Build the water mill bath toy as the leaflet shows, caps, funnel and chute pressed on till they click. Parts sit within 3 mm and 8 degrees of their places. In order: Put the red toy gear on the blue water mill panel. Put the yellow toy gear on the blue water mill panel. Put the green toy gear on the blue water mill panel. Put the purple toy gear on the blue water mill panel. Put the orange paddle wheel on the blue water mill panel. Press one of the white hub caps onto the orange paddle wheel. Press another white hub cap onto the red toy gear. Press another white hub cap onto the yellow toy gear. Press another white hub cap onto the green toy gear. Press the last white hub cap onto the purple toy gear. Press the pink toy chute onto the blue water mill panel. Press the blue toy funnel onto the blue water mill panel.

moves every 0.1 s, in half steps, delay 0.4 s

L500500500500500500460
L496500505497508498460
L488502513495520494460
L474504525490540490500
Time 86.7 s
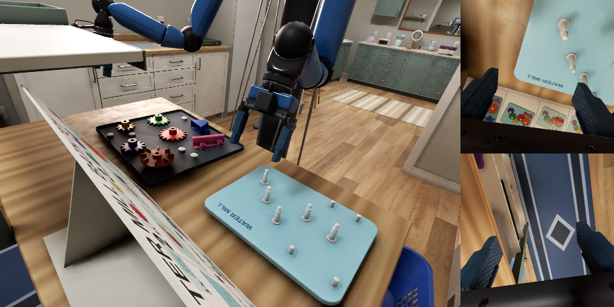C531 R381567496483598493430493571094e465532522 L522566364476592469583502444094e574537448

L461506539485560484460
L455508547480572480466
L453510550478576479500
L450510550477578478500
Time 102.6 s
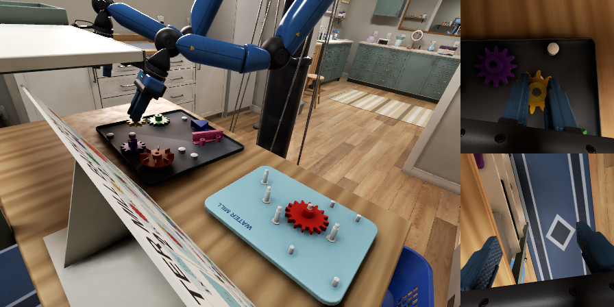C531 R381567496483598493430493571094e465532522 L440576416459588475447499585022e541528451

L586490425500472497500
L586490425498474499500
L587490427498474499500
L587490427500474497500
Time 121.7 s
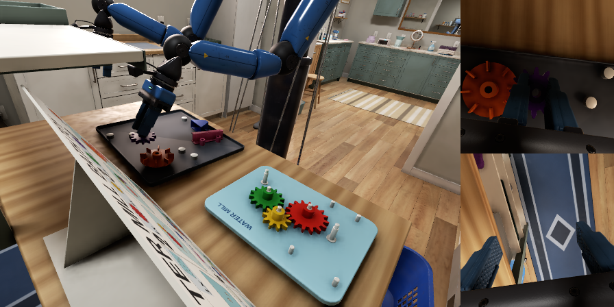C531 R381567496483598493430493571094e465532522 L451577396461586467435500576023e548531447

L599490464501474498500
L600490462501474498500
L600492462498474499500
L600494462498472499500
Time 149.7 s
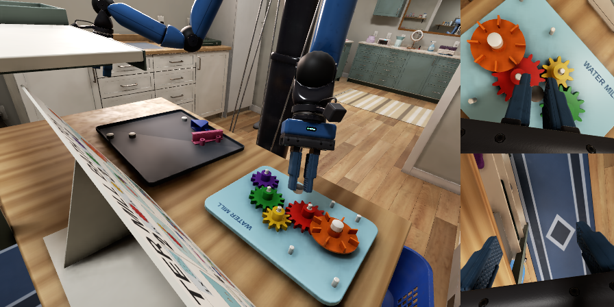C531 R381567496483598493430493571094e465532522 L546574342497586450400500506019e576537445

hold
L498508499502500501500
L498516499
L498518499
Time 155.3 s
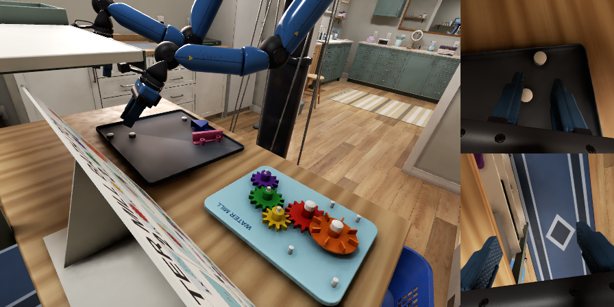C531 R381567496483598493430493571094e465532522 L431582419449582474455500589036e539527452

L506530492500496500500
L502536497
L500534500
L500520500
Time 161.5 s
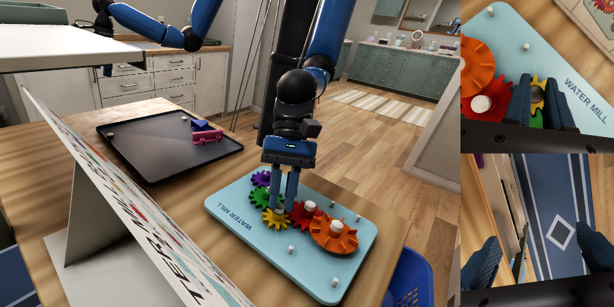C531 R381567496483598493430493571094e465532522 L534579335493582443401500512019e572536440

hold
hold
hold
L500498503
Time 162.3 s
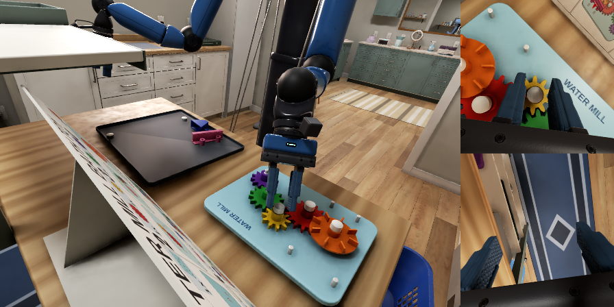C531 R381567496483598493430493571094e465532522 L534578335493582443401500512030e572535440

L477476540504512498500
L461482569505518496500
L453486587507522498500
L447490595507526498500
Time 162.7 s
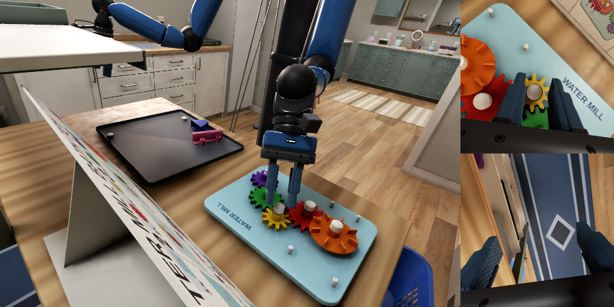C531 R381567496483598493430493571094e465532522 L533576336493582443401500513030e572536441

L444494598505528496500
L444496598507528498500
L444500598506528499500
L444502598506528499500
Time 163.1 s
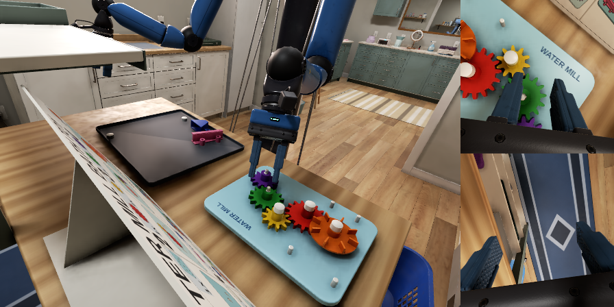C531 R381567496483598493430493571094e465532522 L525572351487585448404501527036e573537447

L446506599506530499500
L445508601504530501500
L445508601503528502500
L444510598502528501500
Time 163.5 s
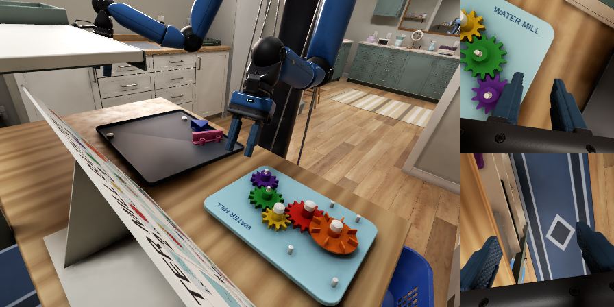C531 R381567496483598493430493571094e465532522 L512572373478587455412502547036e577539456

L444512598502530501500
L443512600502530504500
L443512600502530504500
L446514599500530503500
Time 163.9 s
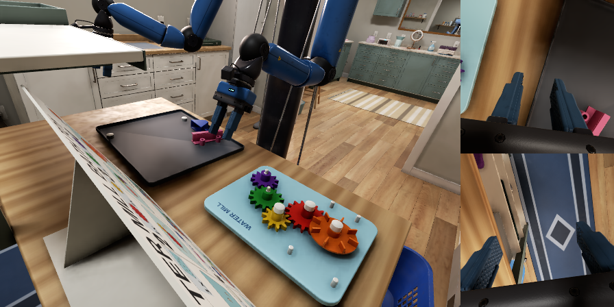C531 R381567496483598493430493571094e465532522 L501573395469587463423501564036e582539462

L446516599499528504500
L446516599500528507500
L446514599500530507500
L446514599498530506500
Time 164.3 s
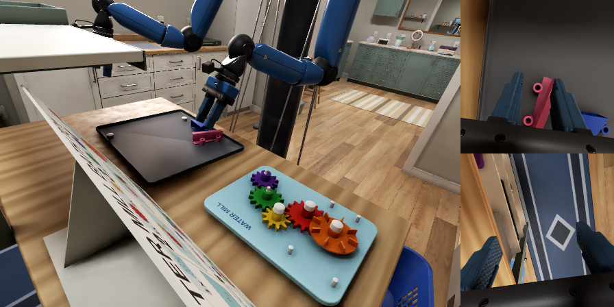C531 R381567496483598493430493571094e465532522 L487576419460587472442500581036e584539463

L446514597498528506500
L450512590497526508500
L461510569498520506500
L474506545499512504500
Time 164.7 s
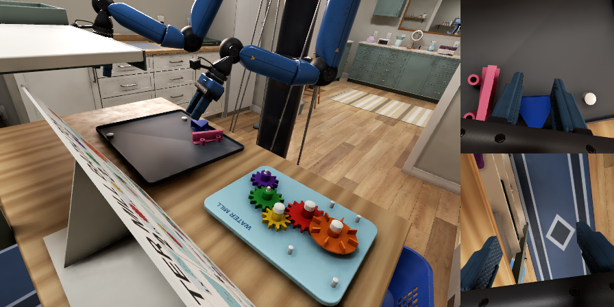C531 R381567496483598493430493571094e465532522 L477579438452585479458499591036e584539463

L488502523500506503500
hold
hold
hold
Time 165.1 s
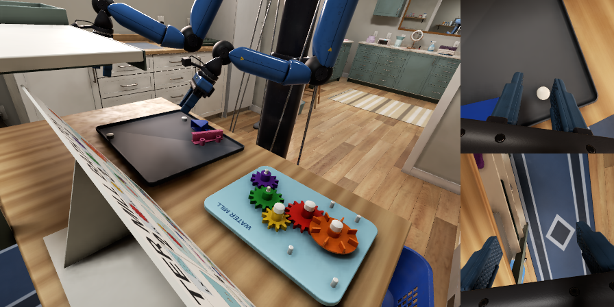C531 R381567496483598493430493571094e465532522 L467581455446583485474500596036e580539463

L500510500
L499520502
L499528502
L500532500
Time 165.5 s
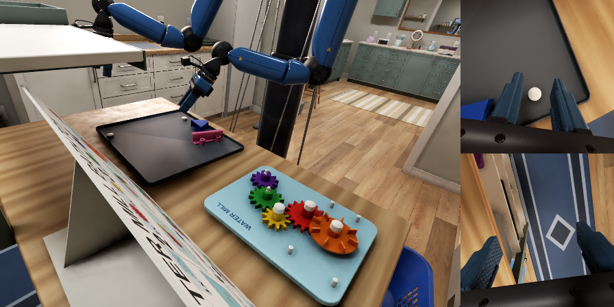C531 R381567496483598493430493571094e465532522 L467581457445582486475500597036e579539463

L500530500
L500522500
L500510500
hold
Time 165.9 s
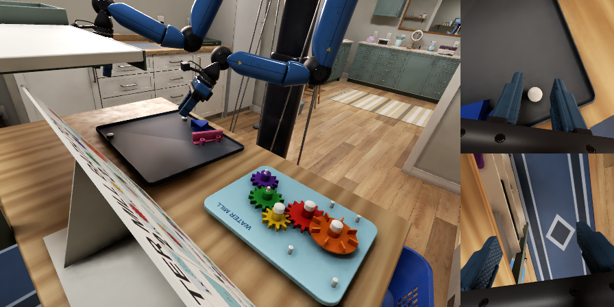C531 R381567496483598493430493571094e465532522 L466586457445582486475500597036e579539463

hold
L500500500499500502464
hold
hold
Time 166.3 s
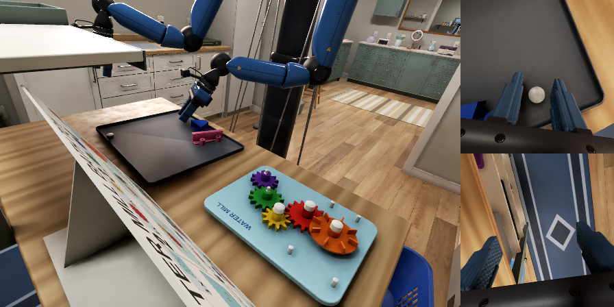C531 R381567496483598493430493571094e465532522 L466590457445582486475500597036e579539463

hold
hold
hold
hold
hold
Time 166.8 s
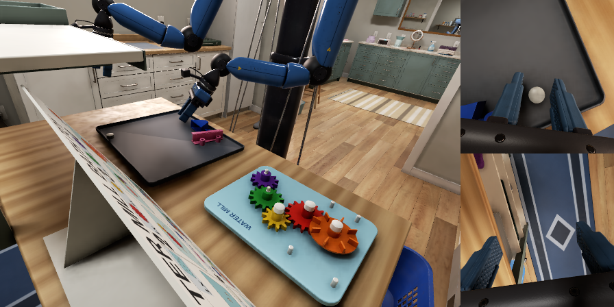C531 R381567496483598493430493571094e465532522 L466590457444582486475500597029e579539463

L500482500
L501466498
L508456489501498498500
L518454473502492497500
L532466447502484497500
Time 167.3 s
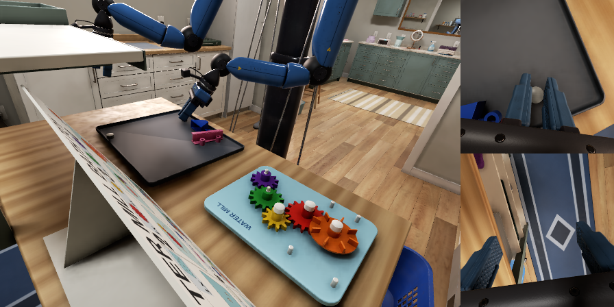C531 R381567496483598493430493571094e465532522 L466590457444582486475500597018e579539463

L546480422502478494500
L553484409502474494500
L554486408502472494500
L554488408501472496500
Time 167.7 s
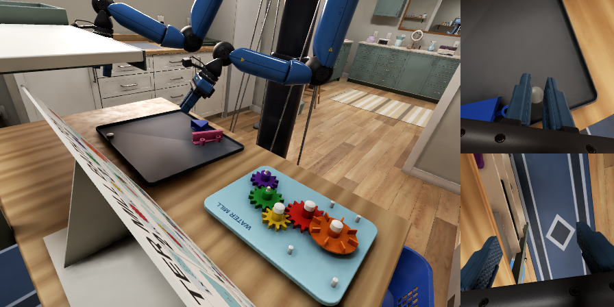C531 R381567496483598493430493571094e465532522 L469581453446583485471499596018e580539463

L555488406501472496500
L555486406501472496500
L556486405498470496500
L558490406498470496500
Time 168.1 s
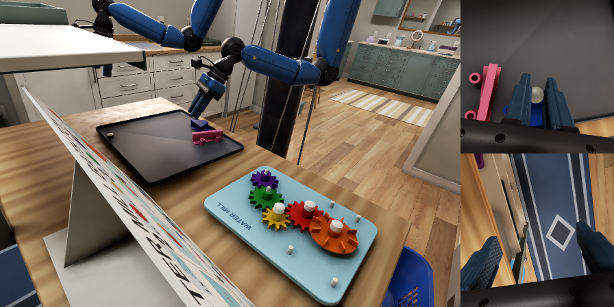C531 R381567496483598493430493571094e465532522 L480577433453585477453498588018e585539463

L557490407498472499500
L555490406498472499500
L555490406497472498500
L555492406496470499500
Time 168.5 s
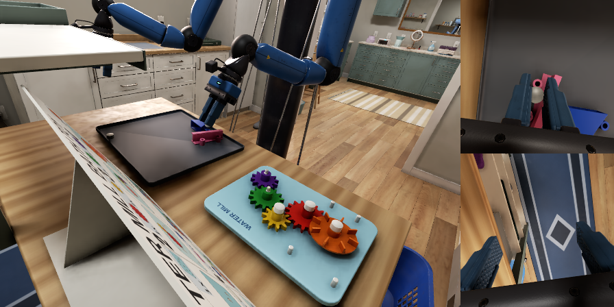C531 R381567496483598493430493571094e465532522 L493574413461586468435499576018e587539464

L556494405496470499500
L556496405496472499500
L556498405494472501500
L558502406493472502500
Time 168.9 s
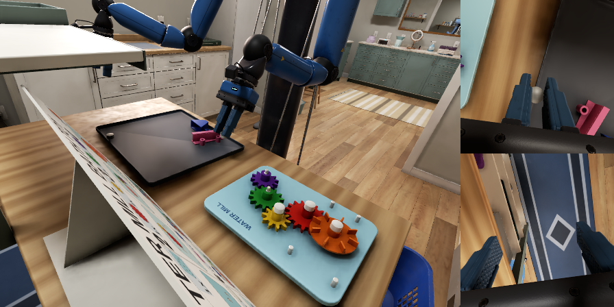C531 R381567496483598493430493571094e465532522 L505572392469586460421500561018e585539464

L557506407493472502500
L554510411493474502500
L549512417493476502500
L537512437494482501500
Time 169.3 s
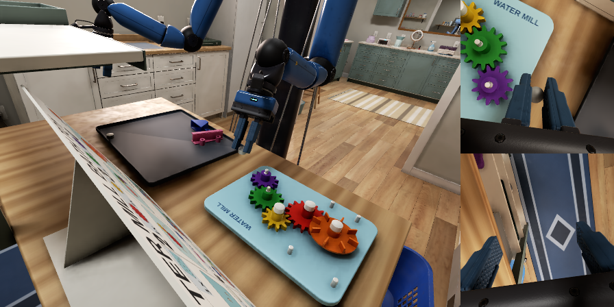C531 R381567496483598493430493571094e465532522 L517572371478585452410501543018e581539460

L523508460497488500500
L513502480
hold
hold
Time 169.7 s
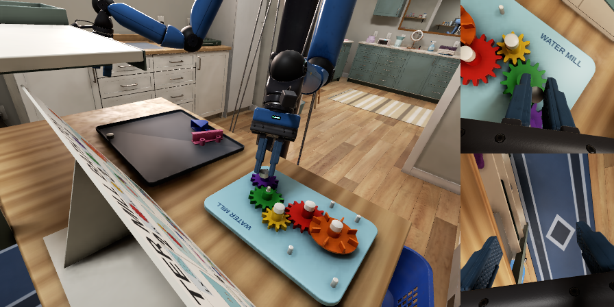C531 R381567496483598493430493571094e465532522 L529575352486582445403500525018e577538453

hold
L497508500499500502500
L496516499
L497520500
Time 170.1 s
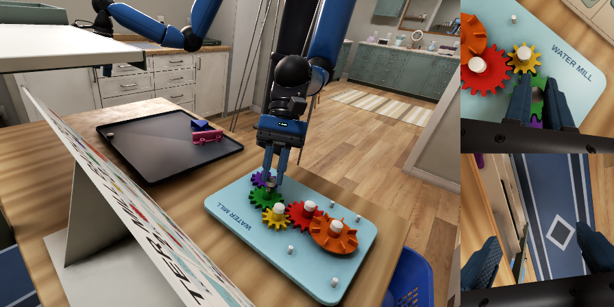C531 R381567496483598493430493571094e465532522 L531575349488582444402500522018e576538451

L500518500
L502520501
L502526501500500500500
L498518499
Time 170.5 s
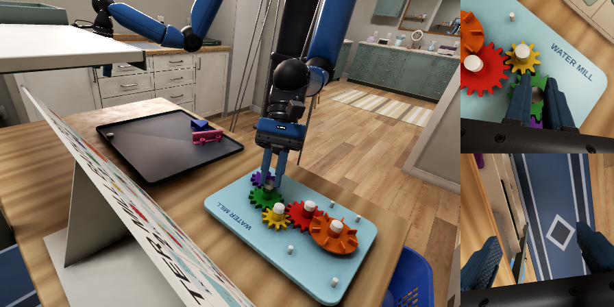C531 R381567496483598493430493571094e465532522 L530577349487582444402500522018e577538452

hold
hold
L500506500
L500498500
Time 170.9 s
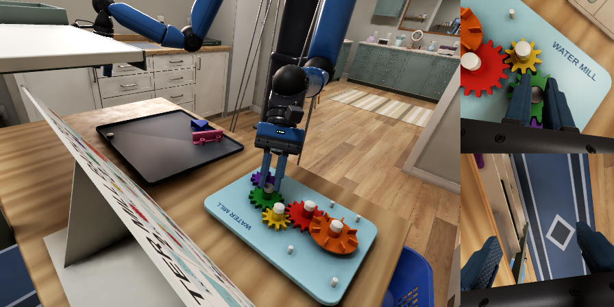C531 R381566496483598492430493571094e465531522 L530579349487581442402500522019e577538453

L500496500
hold
hold
L498496499500500500511
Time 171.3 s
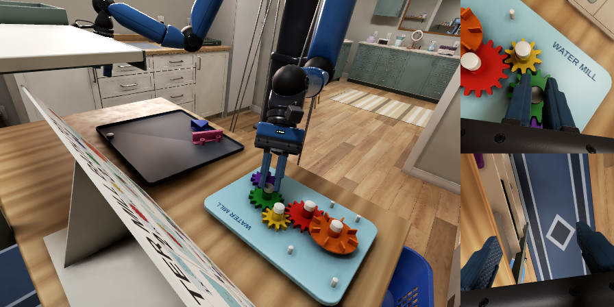C531 R381567496483598493430493571094e465532522 L530579349487581443402500522019e577538452

hold
hold
hold
L500498503
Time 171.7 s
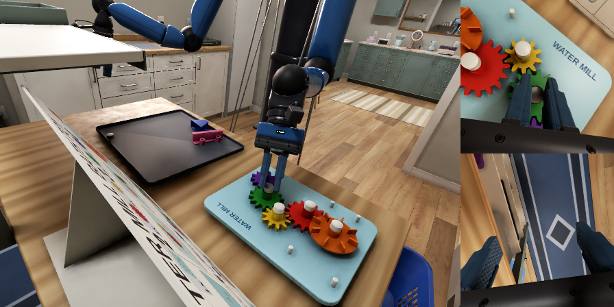C531 R381567496483598493430493571094e465532522 L530579349487581443402500522019e577538452

L496486505
L490476507500502500506
L466476519500506500500
L441480533501510498500
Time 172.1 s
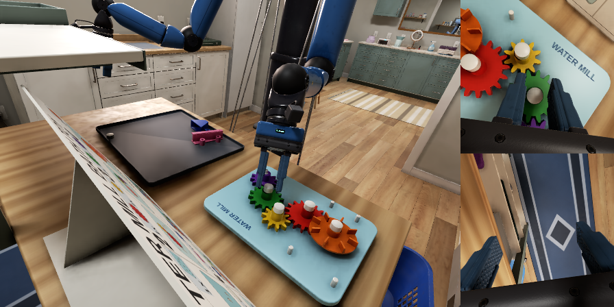C531 R381567496483598493430493571094e465532522 L530579349487581443402500522030e577538452

L422486544501514498500
L413490550500516500500
L410494550500516500500
L409498552502516501500
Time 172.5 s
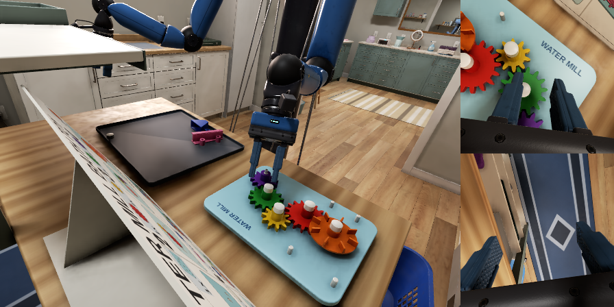C531 R381567496483598493430493571094e465532522 L523574354485582444403500526036e575538452

L409500552502518501500
L409502552500518500500
L409504549499516502500
L409506552500516503500
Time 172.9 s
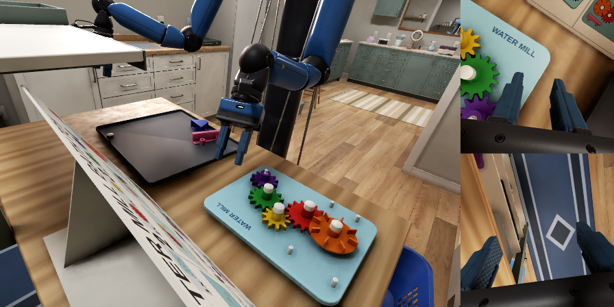C531 R381567496483598493430493571094e465532522 L506572363480582446407501536036e573538452

L409508552500516503500
L409508552499516502500
L410508550499518502500
L410510550500518503500
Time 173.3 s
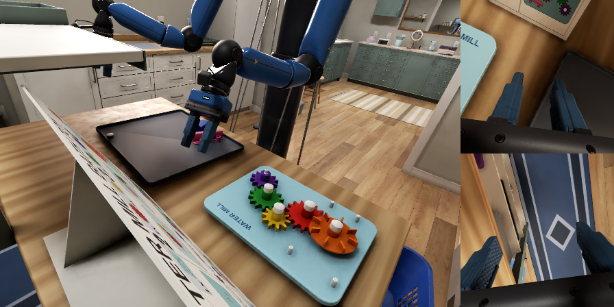C531 R381567496483598493430493571094e465532522 L485573375473581449412501548036e567537451

L409510552499516504500
L409510552498516503500
L410510550498516503500
L410510550498516503500
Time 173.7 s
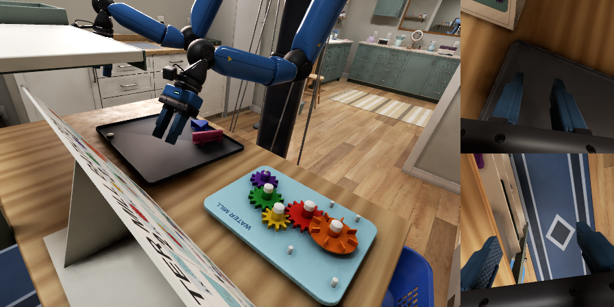C531 R381567496483598493430493571094e465532522 L465575386466581452419500558036e558535450

L411510553498516503500
L412510551498516503500
L414510548498516503500
L421510543498514503500
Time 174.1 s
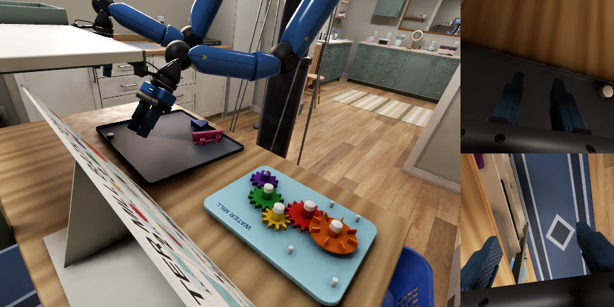C531 R381567496483598493430493571094e465532522 L445578397459579455426500567036e546530450

L441508533498510503500
L463504523499506502500
L483502510500504500500
hold
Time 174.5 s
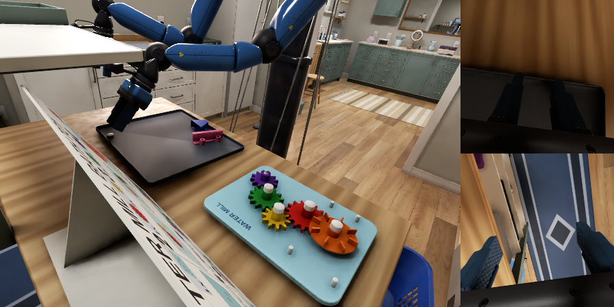C531 R381567496483598493430493571094e465532522 L425580408452577458435500576036e532523450

hold
hold
L503516500
L503532500
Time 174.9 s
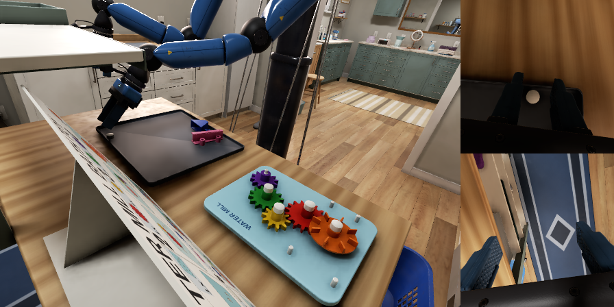C531 R381567496483598493430493571094e465532522 L418582413450577460438500578036e524516451

L503538500
L503534500
L502520501
L500506500
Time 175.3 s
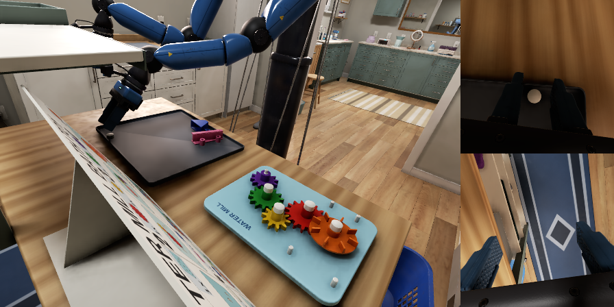C531 R381567496483598493430493571094e465532522 L418584412450577460438500578036e523516451

hold
L500498500500500500464
hold
hold
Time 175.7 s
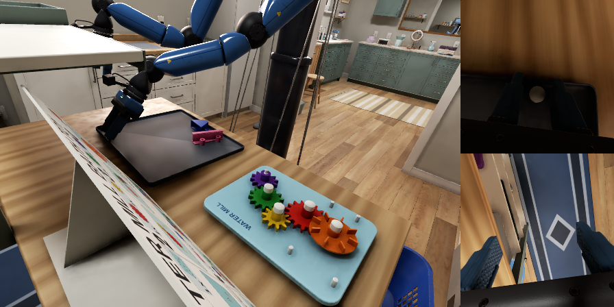C531 R381567496483598493430493571094e465532522 L419590412450577460438500578036e520513450

hold
hold
hold
hold
hold
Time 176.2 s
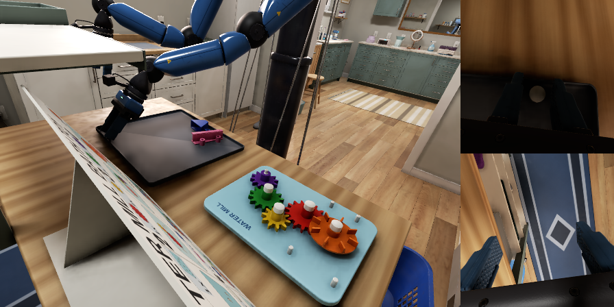C531 R381567496483598493430493571094e465532522 L419590412450577460438500578032e520513450

L500484500
L503468500
L514458495500496500500
L528454489502494501500
L557466477503488500500
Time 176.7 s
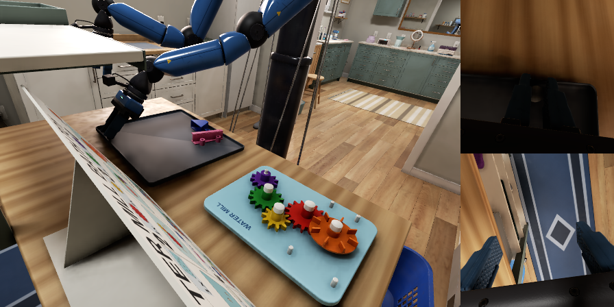C531 R381567496483598493430493571094e465532522 L419590412450577460438500578019e520513450

L581480465502482497500
L594486460502480497500
L598488458502480497500
L599490457502478497500
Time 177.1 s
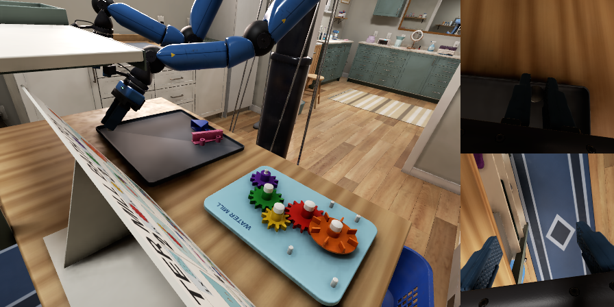C531 R381567496483598493430493571094e465532522 L423580411451577459436499576019e531522451

L598490458502478497500
L598490458501478498500
L598490458500478497500
L599490457500478497500
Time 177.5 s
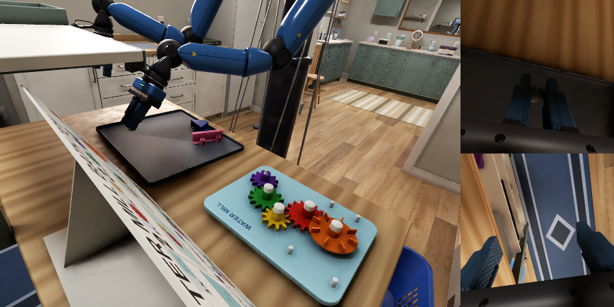C531 R381567496483598493430493571094e465532522 L441577403457578455426499568019e543529451

L599492457500478497500
L600492460498478499500
L600492460498478499500
L598494458498478499500
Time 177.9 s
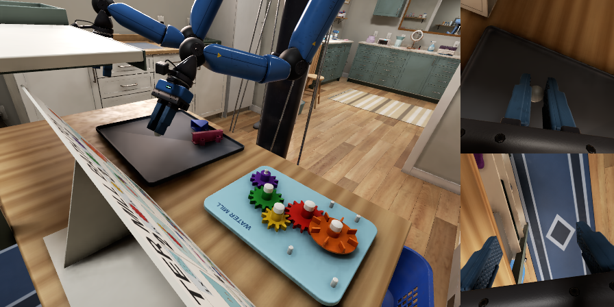C531 R381567496483598493430493571094e465532522 L462575395466580450417499555019e557535453

L598494458498476499500
L600496460497478500500
L600500460497478500500
L598502458496478499500
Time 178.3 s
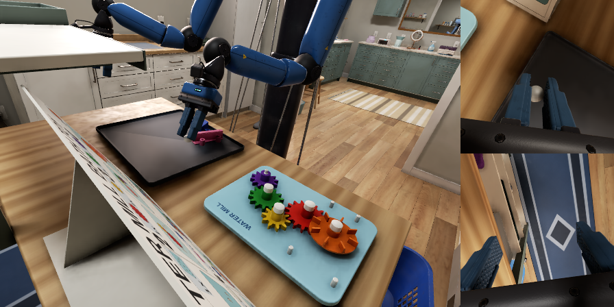C531 R381567496483598493430493571094e465532522 L487573384476580445408500539019e571538456

L597504460496478499500
L593508462497480500500
L586512465496482502500
L565510473496486499500
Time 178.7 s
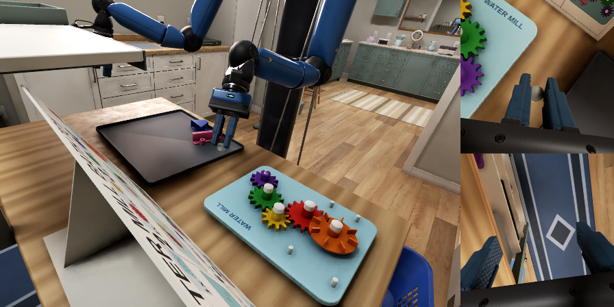C531 R381567496483598493430493571094e465532522 L509572375486579440403500523019e580539460

L542506484496490499500
L520504493
hold
hold
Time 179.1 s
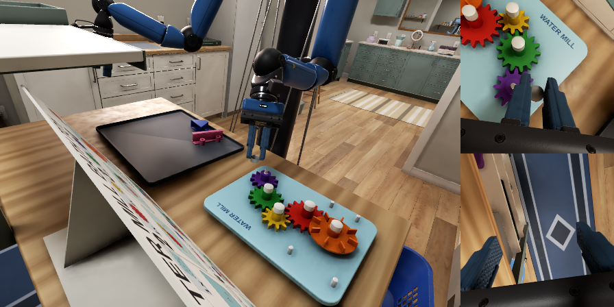C531 R381567496483598493430493571094e465532522 L526574368493577437401499511019e584539464

hold
hold
L497506500501500498500
L496514499
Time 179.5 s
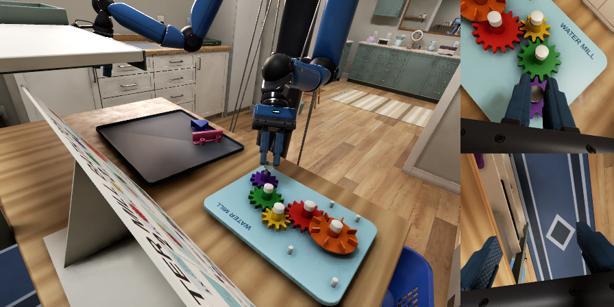C531 R381567496483598493430493571094e465532522 L532575366496576435400500506019e585539465

L496516499
L498516499
L500520500
L500526500
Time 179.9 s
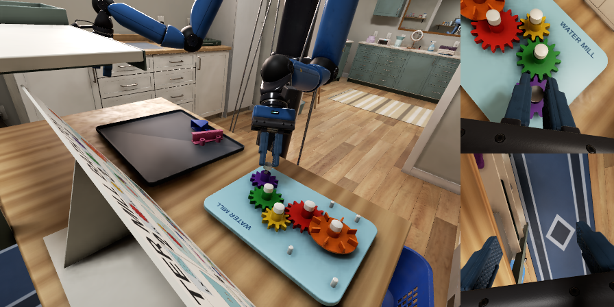C531 R381567496483598493430493571094e465532522 L532576366496577436400501506019e584539465

L500526500
hold
L498512499
hold
